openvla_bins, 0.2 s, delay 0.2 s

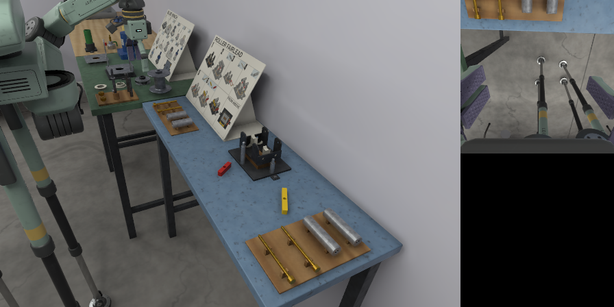R -298 -291 1042, -2 83 56, 47 51 -72, 120. Base. Camera 603, 3 -83 -56

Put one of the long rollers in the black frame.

128 128 128 128 128 128 255 156 104 128
